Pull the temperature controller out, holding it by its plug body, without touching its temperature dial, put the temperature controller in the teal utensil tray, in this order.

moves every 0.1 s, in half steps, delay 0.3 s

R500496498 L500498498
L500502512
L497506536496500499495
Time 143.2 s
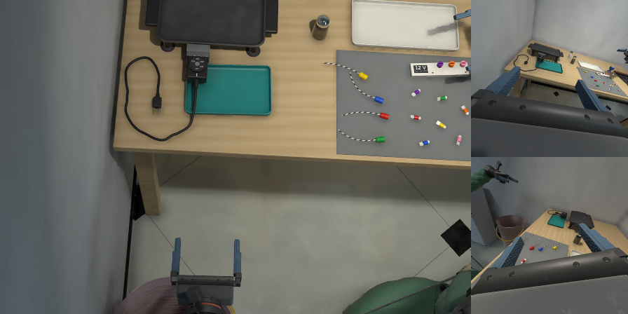C570 R649898463404513476473463589110e815845443 L505898345503515599600497498110e574954209

R499498496 L494512562492500500500
L492518582489500502491
L491522596485500501500
L490522602482500500495e404484560
L491522606479502502500e400482574
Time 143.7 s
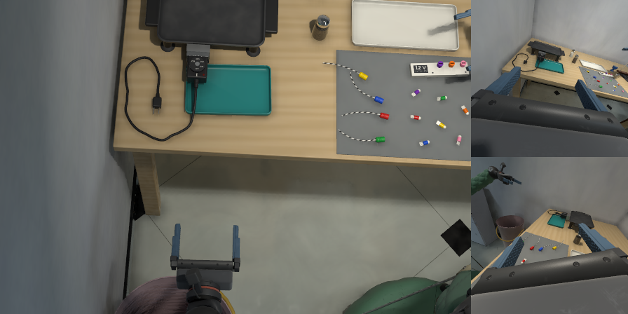C570 R649898463404513476473463589110e815845443 L504901358503520598600497498101e564952214

L491524604479502502494
L491524604477500504500
L491524606475500503496
L491524604475500501500
L491524604475500501497e442496625
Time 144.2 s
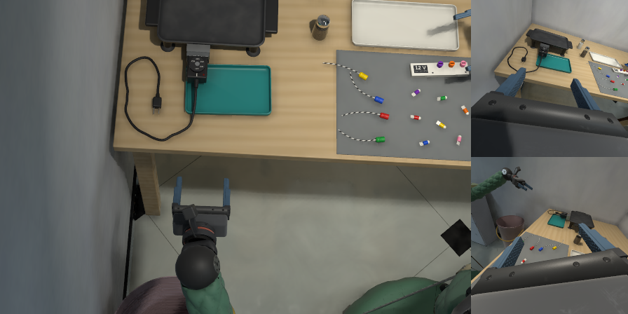C570 R649898463404513476473463589110e815845442 L502908386503538593600498497090e540948233

L489526604475500503500e478526659
L489524604477502504500e516550683
L493526607477502502500e542554696
L495528605479500502500e542532680
L496534603481500502500e543518664
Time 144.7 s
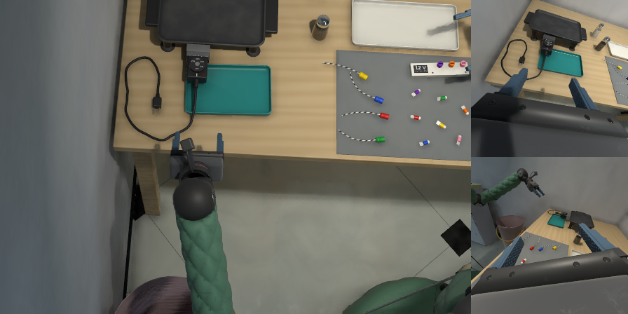C570 R649898463404513476473463589110e815845442 L499915415503557582600500497083e530951269

L494538599484500501500e525500631
L496542593487500502500
L494544578492500500500
L497540556
L498532538
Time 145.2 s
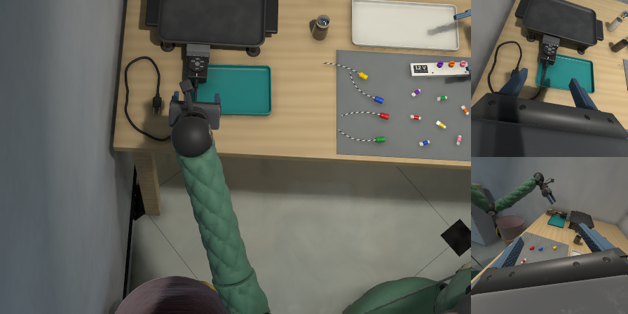C570 R649898463404513476473463589110e815844442 L498926445503570571600500496083e538955306

L500522520500498502500
hold
hold
hold
hold
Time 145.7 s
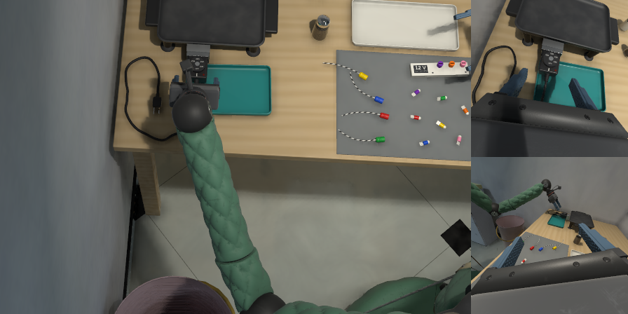C570 R649898463404513476473463589110e815844442 L498933453502571570600500496083e540954312

hold
L499496496
L499494494
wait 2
L498498498
L498500500
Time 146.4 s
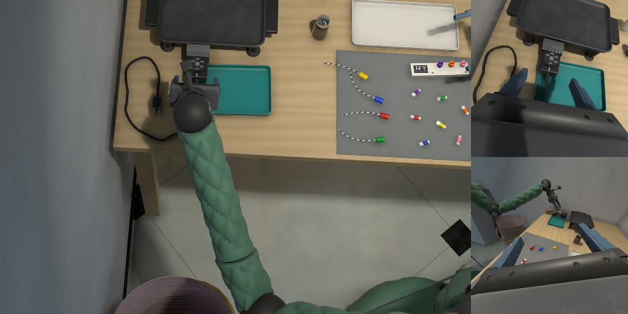C570 R649898463404513476473463589110e815845442 L497932452502571570600500497083e540955312

L498508508
L500520520500502500494
L500532533
L500538539500500498488
L500540541
L500538539e509496528
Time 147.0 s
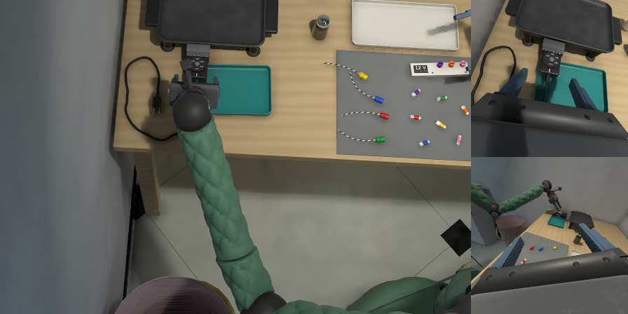C570 R649898463404513476473463589110e815844442 L497936455503571570600500496083e541955315

L500530531
L500520520
L500508508
hold
hold
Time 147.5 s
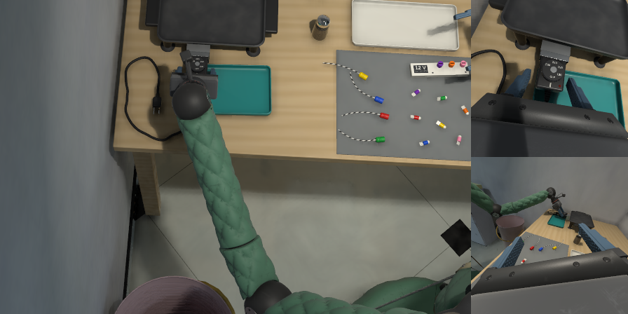C570 R649898463404513476473463589110e815844442 L497946465504571570600499496071e543954320

L500498498502500500460
L500498498502500500460
L500498498500500500460
L501496496500500500460
L498496498500500500490
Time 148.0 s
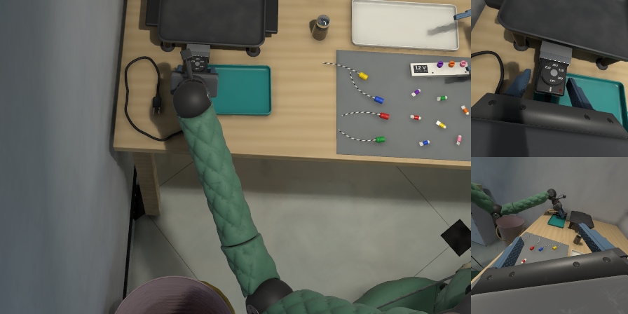C570 R649898463404513476473463589110e815844442 L497947466503571571600500496063e544955320

L498496498500500500490
L498496498500500500490
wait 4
L498496489
L497496483
L497496473
L497496463
R501496494 L497496454
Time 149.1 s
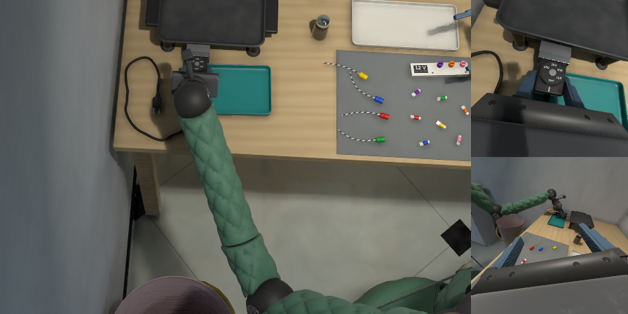C570 R649898463404513476473463589110e815844442 L498947466503570571600499496050e544955320

L498496451
L496496446
L498496440
L496496440e492506460
R498498498 L496496446e494506460
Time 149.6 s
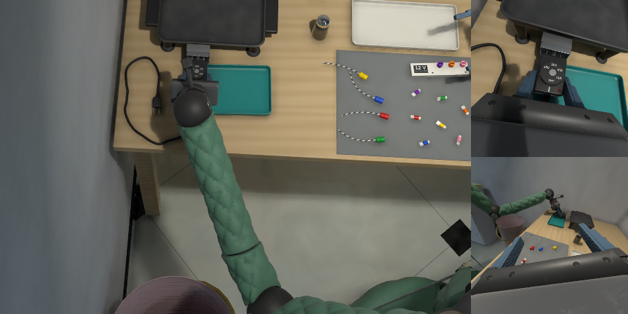C570 R649898463404513476473463589110e815844442 L498947459503570571600500496050e544957313

R498498500 L497496454
L499498463500500500500
L498498479
hold
R501496496
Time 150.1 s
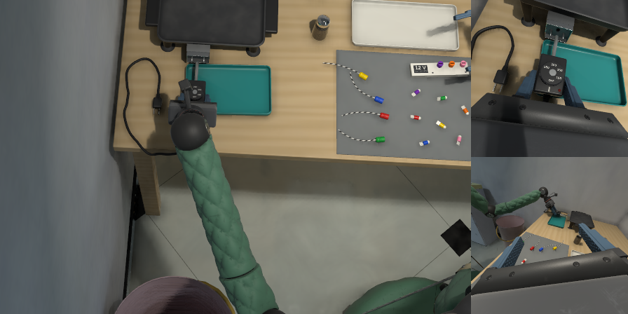C570 R649898463404513476473463589110e815845442 L497947445503571570600500496050e544960302

L500496498
hold
hold
hold
L502496498
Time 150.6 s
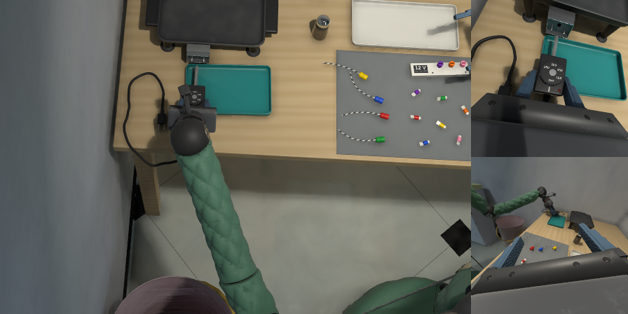C570 R649898463404513476473463589110e815845442 L497947444503571570600500496050e544960301

hold
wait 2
L509486498500502500500
L518476500500506500500
L522474502500514500500
L522480502500524500500
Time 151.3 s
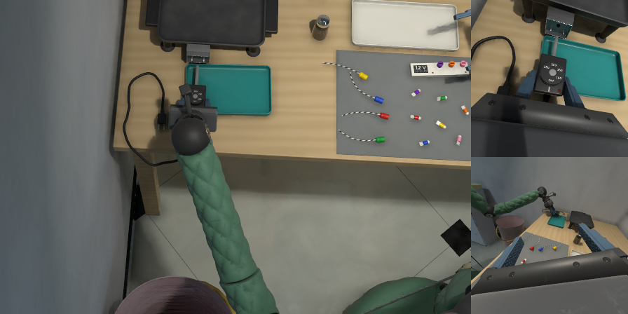C570 R649898463404513476473463589110e815844442 L498946444504571570600500495050e544960302

L522482504502532500500
L523486507500536498500
L523488509500536498500
L521490508500536500500
L519494508500538500500
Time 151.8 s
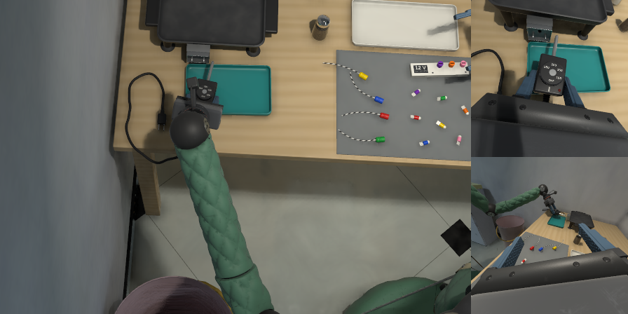C570 R649898463404513476473463589110e815845442 L504942446519571568596500473050e539956304

L519494508500538500500
L517494507502538500500
L516496509502538500500
L516498509500538500500
L517500507500536500500
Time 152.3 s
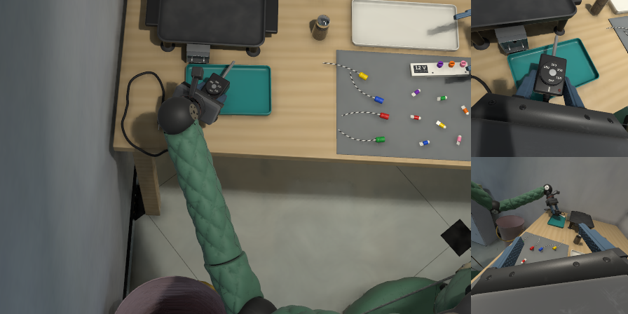C570 R649898463404513476473463589110e815844442 L509940449540571558582500442050e533950311

L517504507500538500500
L515508507500538500500
L513512505500534500500
L512518502500528500500
L509522504500520500500
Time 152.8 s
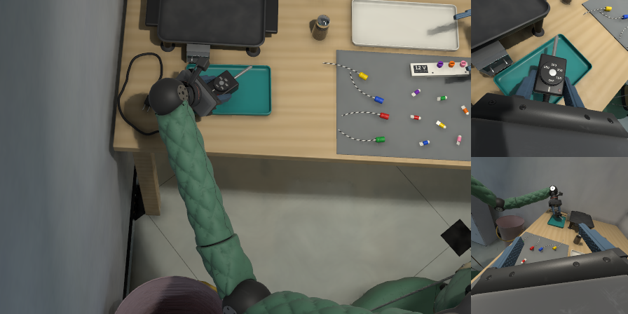C570 R649898463404513476473463589110e815844442 L513942452558571540557500418050e529944320

L507528504500512500500
L504524501
L500516498
L499508496
hold
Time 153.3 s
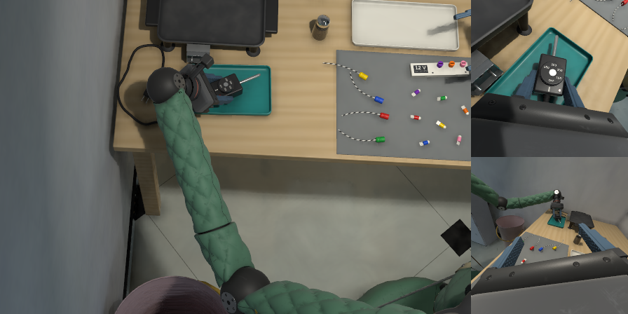C570 R649898463404513476473463589110e815844442 L516949453563571530543500410050e529942324

hold
L500498498
L500498498500500500522
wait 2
L500498498
L498494498
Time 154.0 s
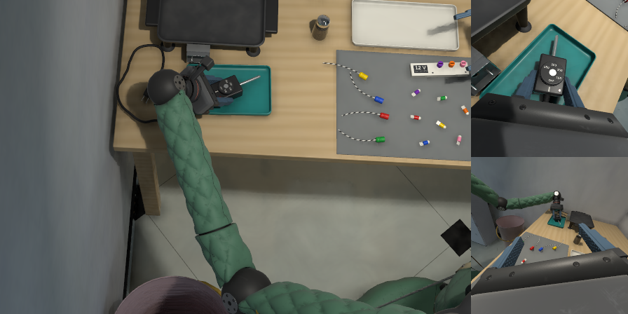C570 R649898463404513476473463589110e815844442 L516950453563571530543500410053e529942324

L493482495
L484466489
L476448485
L471436484e468466506
L467426483e446448495
